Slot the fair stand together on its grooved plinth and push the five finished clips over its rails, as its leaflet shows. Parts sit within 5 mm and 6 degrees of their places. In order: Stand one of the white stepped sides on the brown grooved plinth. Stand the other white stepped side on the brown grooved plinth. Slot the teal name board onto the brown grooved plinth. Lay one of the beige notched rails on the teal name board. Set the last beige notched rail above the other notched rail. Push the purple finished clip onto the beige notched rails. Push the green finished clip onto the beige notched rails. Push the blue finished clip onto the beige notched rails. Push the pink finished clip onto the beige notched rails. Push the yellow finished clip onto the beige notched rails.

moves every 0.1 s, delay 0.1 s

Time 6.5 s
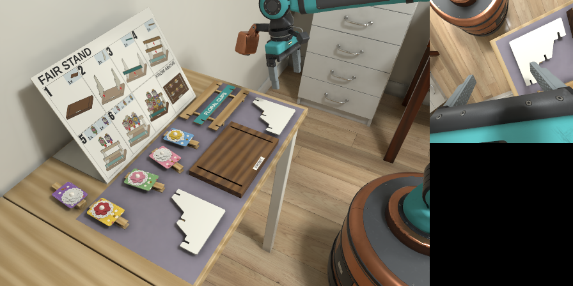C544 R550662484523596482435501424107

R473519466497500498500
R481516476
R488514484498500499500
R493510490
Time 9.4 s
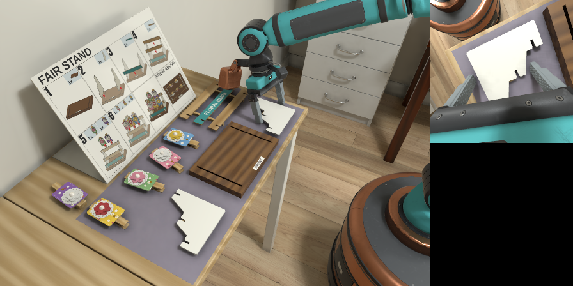C544 R540679469526594478436500424107

R501499500500500500460
R501499500500500501490
R501499500500500501490
R501499500500500500490
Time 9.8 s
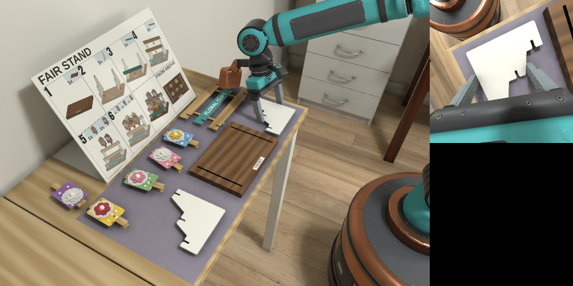C544 R540679469526594478436500423093

hold
hold
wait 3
R501491500500500501500
R500482499500499502500
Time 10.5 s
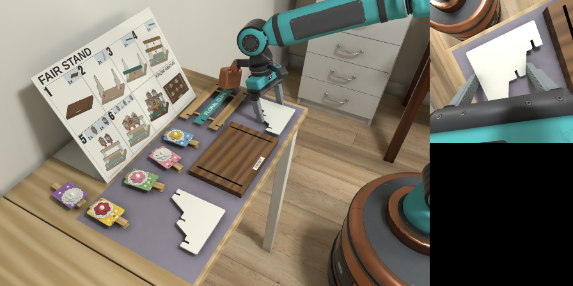C544 R540679469527594478436500423093

R497472494499497504500
R493466488498493507500
R484464475496487512500
R475465462495480517500
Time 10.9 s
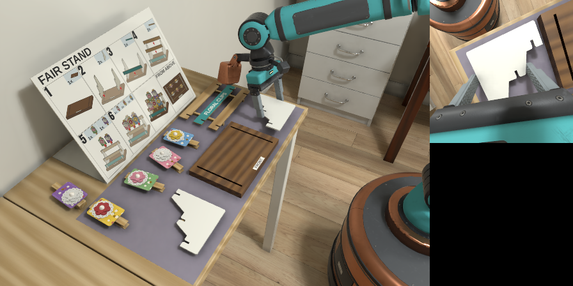C544 R539673468524595478437498422093

R465468448493473524500
R459471439491468529500
R455476434490463534500
R453480432489461536500
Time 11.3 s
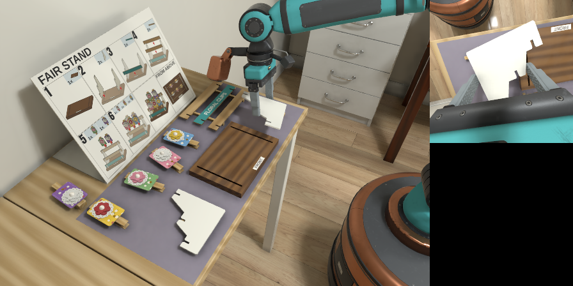C544 R532665457513597477456485412093

R453485431488459538500
R453488431488458538500
R452490430488458539500
R452491430488459538500
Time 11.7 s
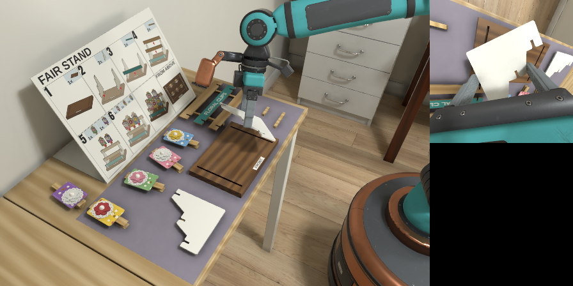C544 R516659434487593465510466407093

R452491431488462536500
R454492433489465532500
R459495441491472526500
R466498449493478521500
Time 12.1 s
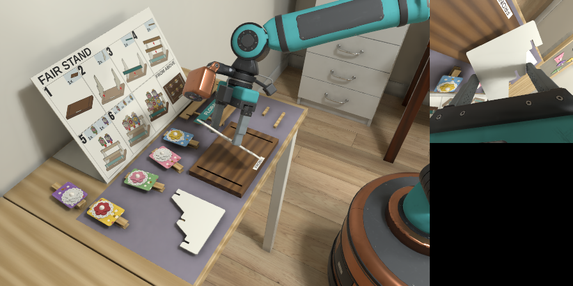C544 R502657414474580446558469425093

R474504462495485515500
R482508472496490510500
R490508483497494506500
hold
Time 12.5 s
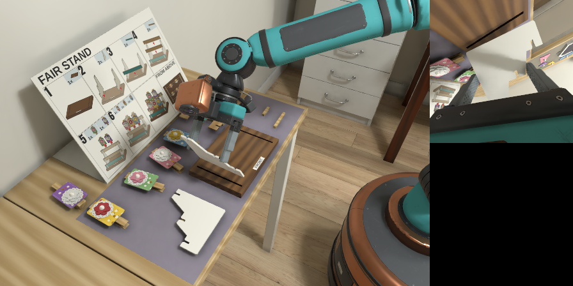C544 R493657400471571436577477440093

hold
hold
hold
hold
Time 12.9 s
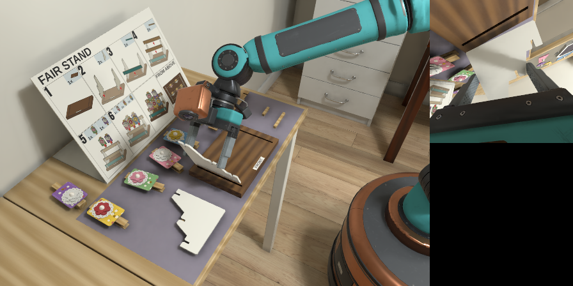C544 R492659398471570434579478443093

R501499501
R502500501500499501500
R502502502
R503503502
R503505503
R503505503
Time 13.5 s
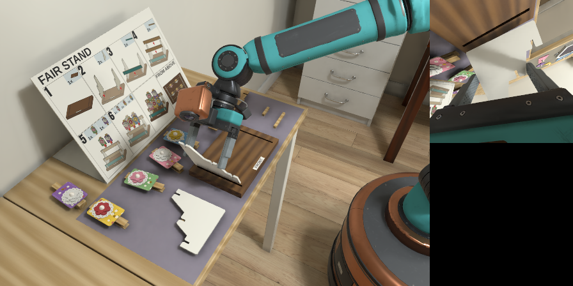C544 R492660398472569434580479443093

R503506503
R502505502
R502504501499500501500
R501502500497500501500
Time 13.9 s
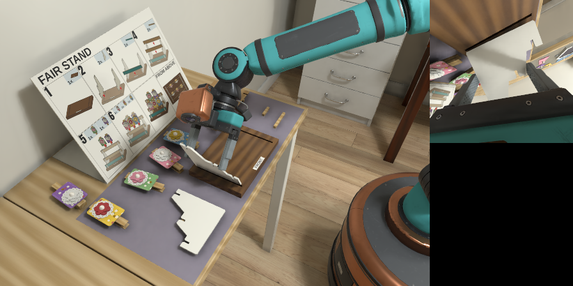C544 R492662399472569434580479443093

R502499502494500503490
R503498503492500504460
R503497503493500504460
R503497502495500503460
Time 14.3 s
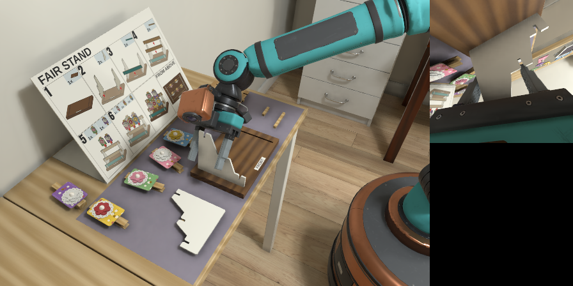C544 R492663399471567432580478444071

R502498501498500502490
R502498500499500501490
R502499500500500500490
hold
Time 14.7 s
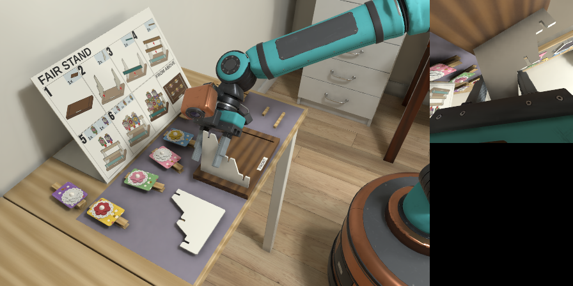C544 R492662400468562428581478445050

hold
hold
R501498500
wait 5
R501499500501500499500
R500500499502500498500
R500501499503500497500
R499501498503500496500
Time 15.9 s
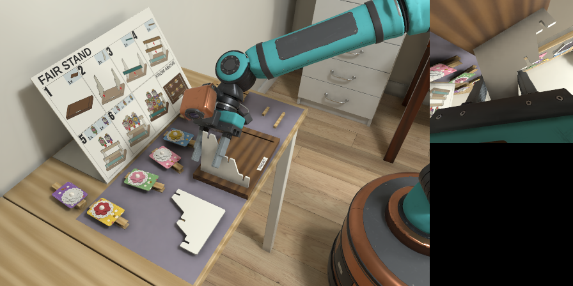C544 R492662400469563429580477445050

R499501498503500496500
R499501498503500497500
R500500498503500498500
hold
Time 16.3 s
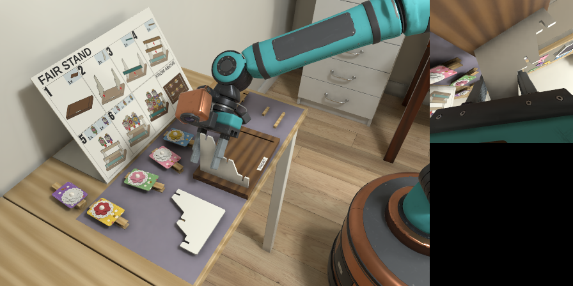C544 R492663399472567431579476444050

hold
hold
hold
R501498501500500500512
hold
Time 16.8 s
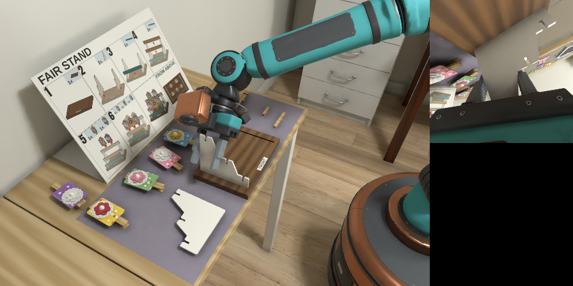C544 R492664399472568432579476444050

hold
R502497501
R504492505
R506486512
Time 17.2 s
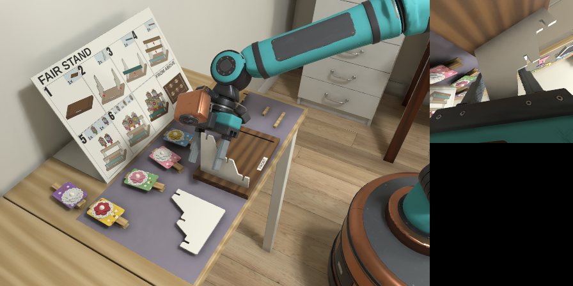C544 R492663399472568432579476444062

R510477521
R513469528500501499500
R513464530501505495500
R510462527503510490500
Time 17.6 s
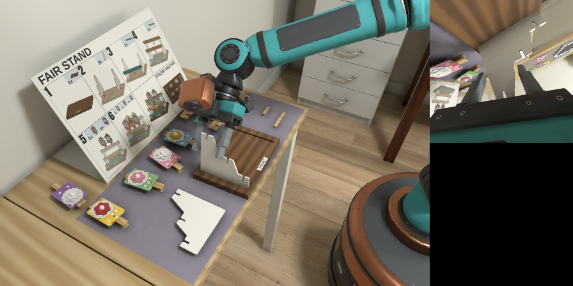C544 R494657405472568432579476443062

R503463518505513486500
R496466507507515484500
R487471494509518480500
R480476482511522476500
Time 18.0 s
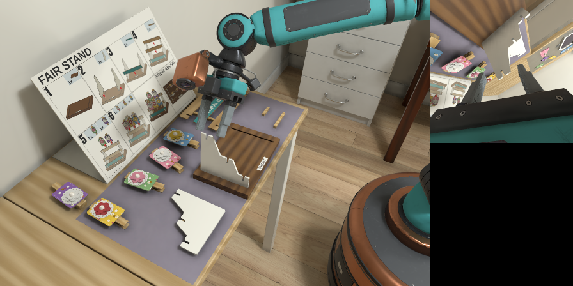C544 R495648410474574438569470434062

R475484471513526472500
R473493463515530469540
R474505459516535468540
R477516457517538468532
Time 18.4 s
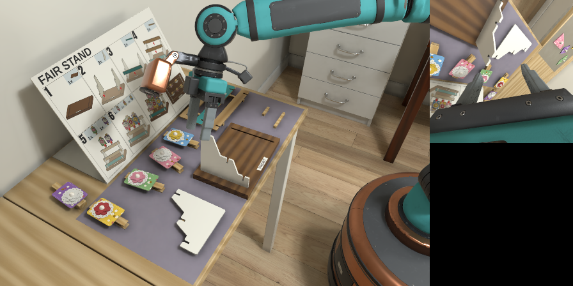C544 R487643402485588456537464414086

R483527457517542469500
R489536457516544470500
R497544457515546472500
R504549458513546474500
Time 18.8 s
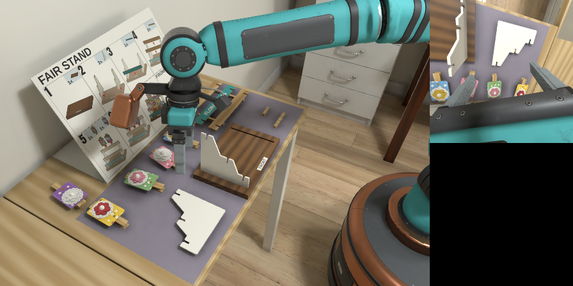C544 R482651389501597476486476404107

R509548464510540478500
R512543471507532482500
R511536481505523487500
R509528488503515491500
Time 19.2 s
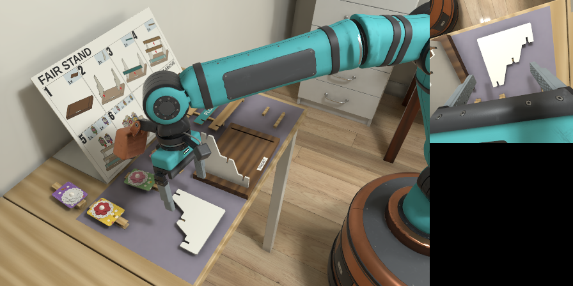C544 R483664379514598483448492415107

R506519494502509494500
hold
hold
hold
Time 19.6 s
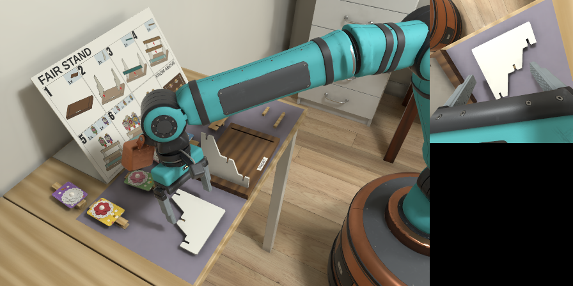C544 R485672376520597483436500423107

hold
R502504499
R502509498
R503514498
R503516498
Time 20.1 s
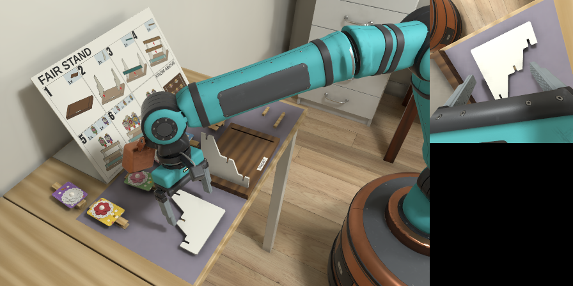C544 R486673376520597483436500423107

R504514498
R503512498
R503508499
R502506499
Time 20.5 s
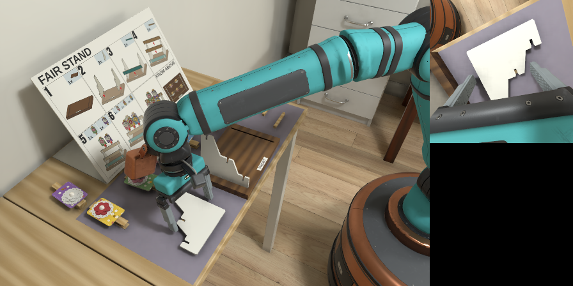C544 R486678375520597483436500423107

hold
hold
R501500500
R502499500500500500460
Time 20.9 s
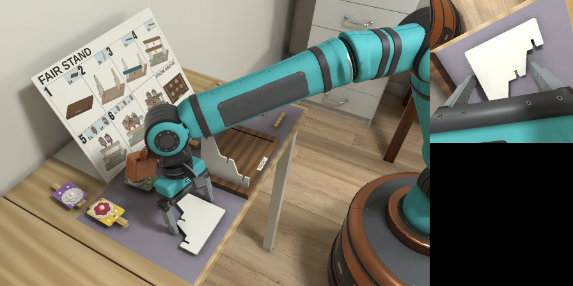C544 R486680375520597483436500423107

R502499500500500500460
R501498500500500500460
R501498500500500501490
R501498500500500501490
R501498500500500501490
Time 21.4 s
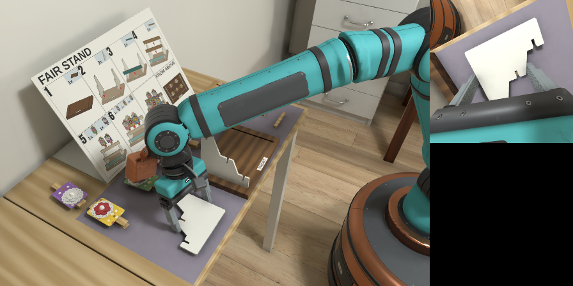C544 R486680375520597483436500423093

R501498500500500500500
hold
hold
hold
hold
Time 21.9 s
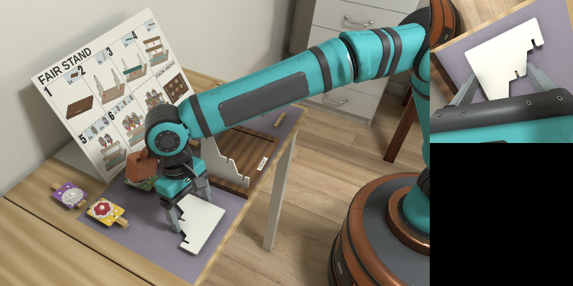C544 R486680375520597483436500423093

hold
R502490500
R503480501500498502500
R507464503498493505500
R514451507497485510500
R526441514494475515500
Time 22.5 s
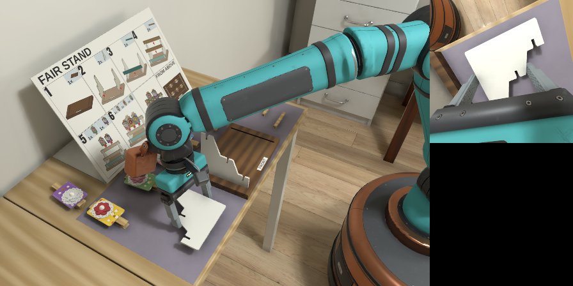C544 R487674375518597483439498421093

R537436521491465520500
R545437530488458524500
R549442539486453527500
R547453547485453529500
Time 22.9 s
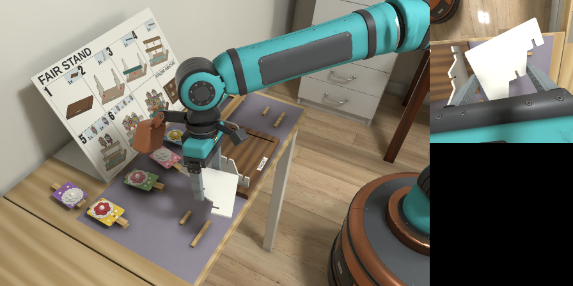C544 R497656382505597478472480406093

R543464555484455530500
R536477561483459531500
R530489566483463533500
R523500569483467534500
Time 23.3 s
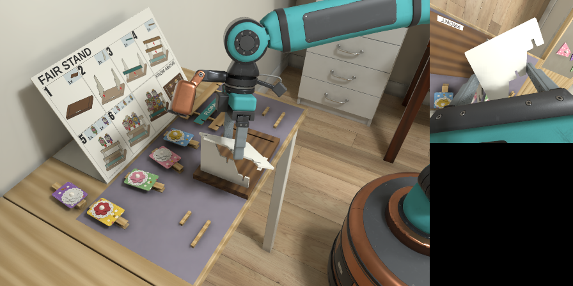C544 R509645398490591460525464410093

R518509570484471534500
R513517570486474533500
R509523568488477531500
R506525560491481526500
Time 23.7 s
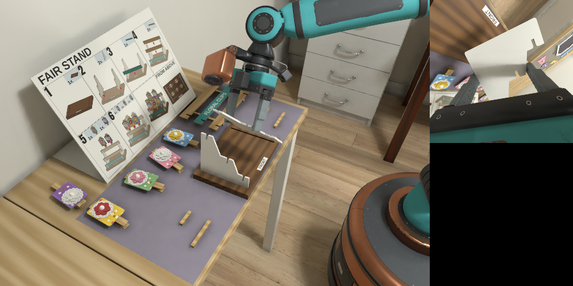C544 R514648419476576440563465431093

R504525549493485521500
R503523534496489514500
R501521522497492510500
R501515512
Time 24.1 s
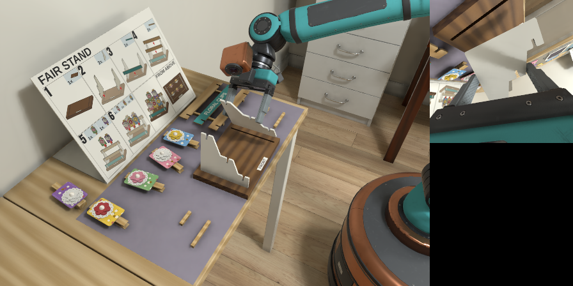C544 R515656434471565430579476444093

hold
hold
hold
hold
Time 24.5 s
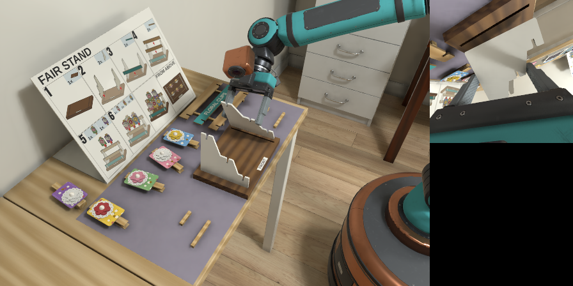C544 R515659436471564429582478447093

hold
R501499500500499501500
hold
R501501501
R502503502
R502505503
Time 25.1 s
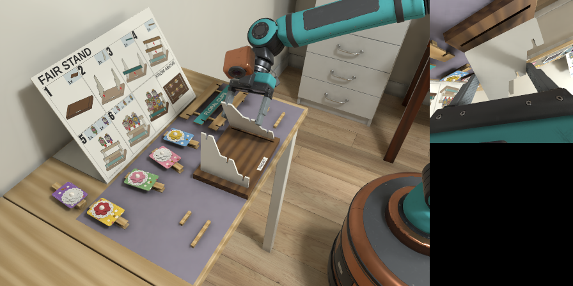C544 R515660436471564428582479448093

R502506504
R502506503
R502505503
R502503501499500501500
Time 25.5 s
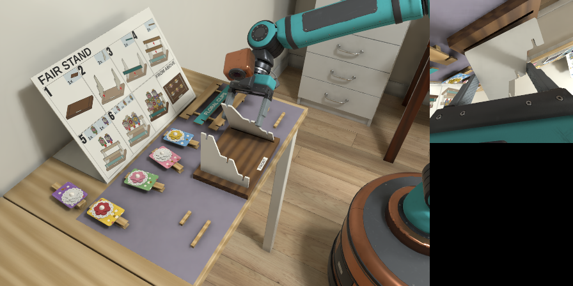C544 R515662437471564428583479448093

R502501500497500502500
R502499501494500503500
R503498503491500504500
R504498505490500505500
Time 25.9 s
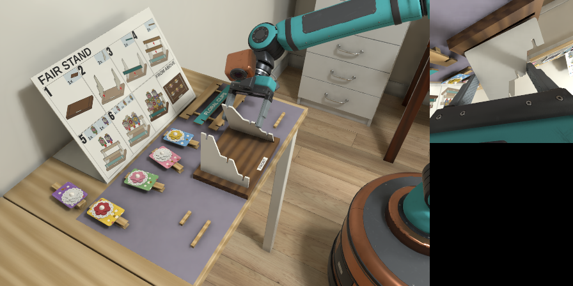C544 R515662437470561426583479449093

R504498506489500505500
R504498506489500505500
R504497506488500506500
R504497506488500506500
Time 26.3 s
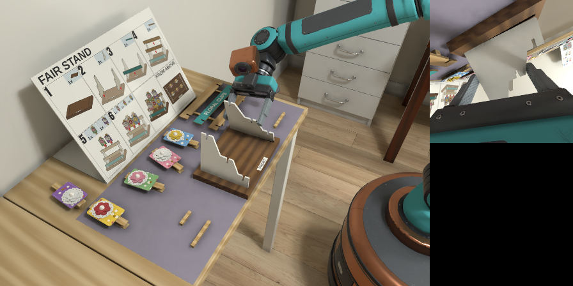C544 R516662439467550420584477451093

R504497506488500506500
R504497506489500506500
R504498506489500506500
R504499506489500506500
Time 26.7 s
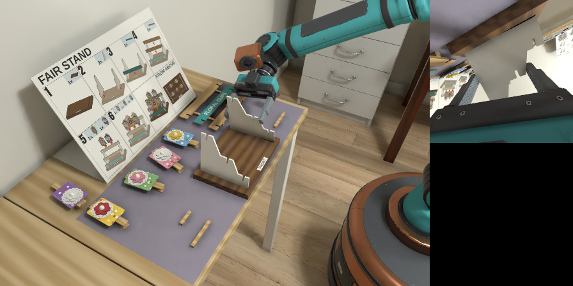C544 R517662440464538415586477454093

R504501505491500505500
R504502505493500506500
R504504503496500506500
R504505501499500506500
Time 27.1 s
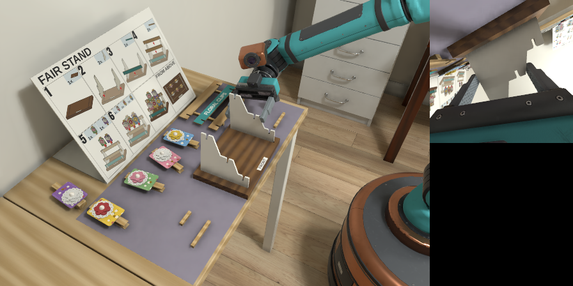C544 R518662442463528412587476456093

R503504500
hold
R502501500
hold
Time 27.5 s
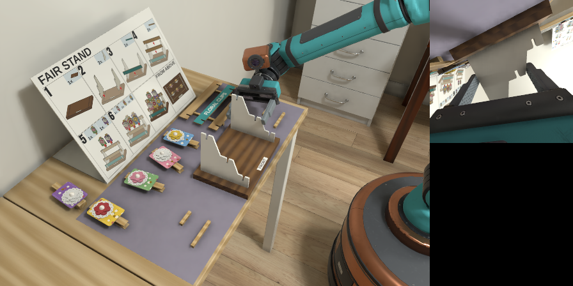C544 R518664442461525411588480456093

hold
R501499500500500500500
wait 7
R501499500500500500512
hold
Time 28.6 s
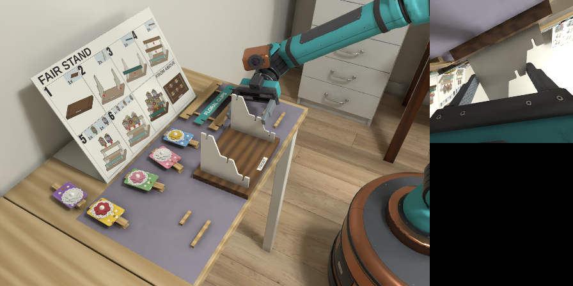C544 R518664442461525411588480456096

R502499500501500501500
hold
hold
R504497505
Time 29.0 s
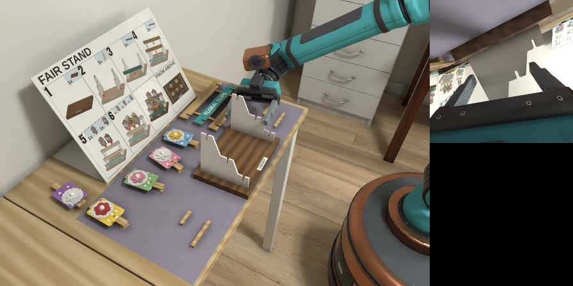C544 R519664442461525411588481456105

R507495513
R509492525506499498500
R510491536514499495500
R505492543524498491500
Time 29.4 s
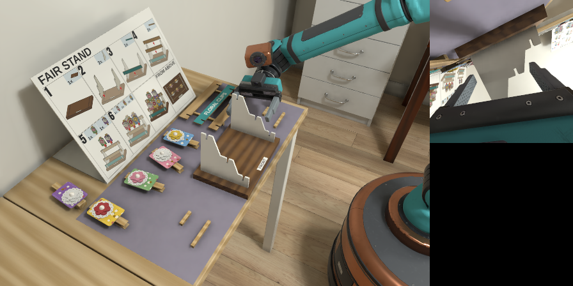C544 R520663445461526412588481456105

R497494547533498488500
R487498545539497485500
R479500542542497484460
R472503536543497484460
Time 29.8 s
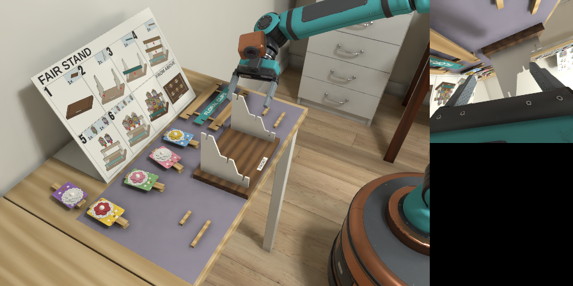C544 R519662459469558425587485453104

R468504531544497484460
R465506529544497484467
R464508528543497485500
R466510527539498486500
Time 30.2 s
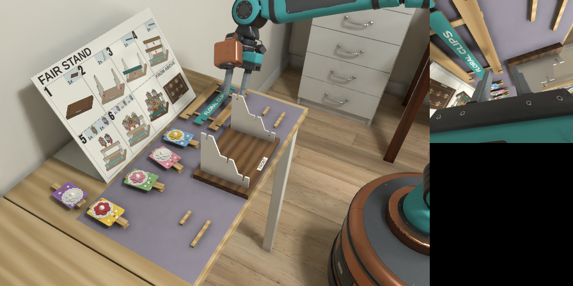C544 R510664469484589457587492451040

R469511525534498488500
R475513521528498491500
R482516516521498493500
R489514510514499495500
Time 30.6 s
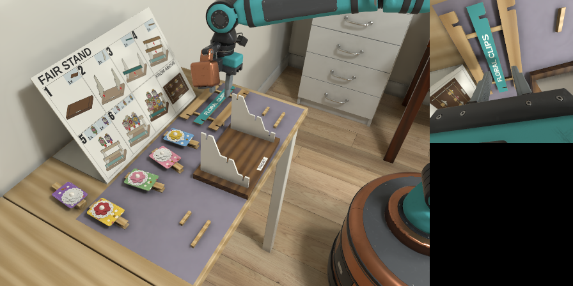C544 R500667477497599491587498451040

hold
R499503502504500499500
hold
hold
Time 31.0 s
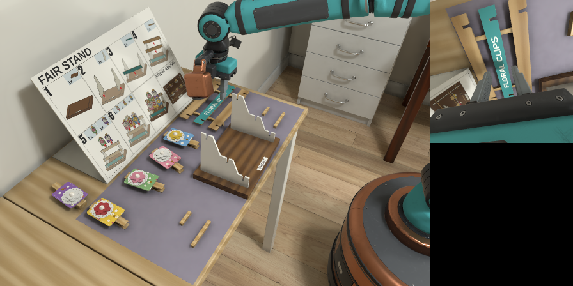C544 R498670478500600500588500452040

R501499500
hold
R501503500
R501508500
R501514500
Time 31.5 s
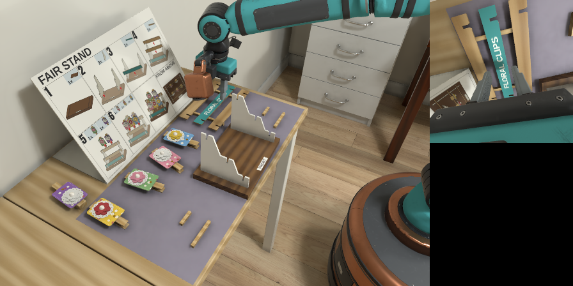C544 R498671478500600500588500452040

R501516500
R501515500
R501513500
R502510500
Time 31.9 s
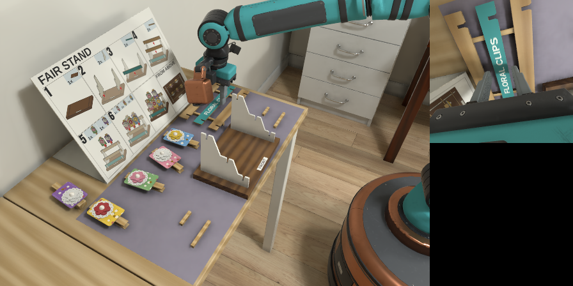C544 R498676478500600500588500452040

R502507500
hold
R501501500
R501500500
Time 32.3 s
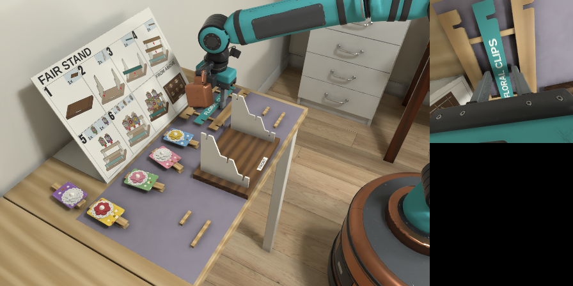C544 R498679478500600500588500452040

R501500500500500500460
R501499500
hold
hold
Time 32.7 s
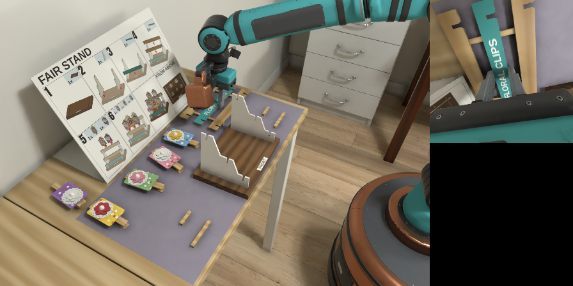C544 R498679478500600500588500452027

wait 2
R501490500500500501500
R501480500501500502500
R502464499504501505500
R504451496508502510500
R507438489514505515500
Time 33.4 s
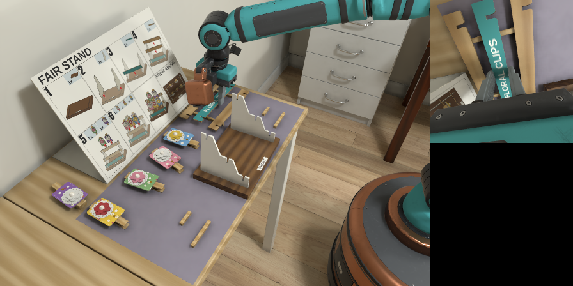C544 R498675478498600501588502452027

R511430481520507521500
R515430471526509524500
R520435462529510527500
R524444452531508529500
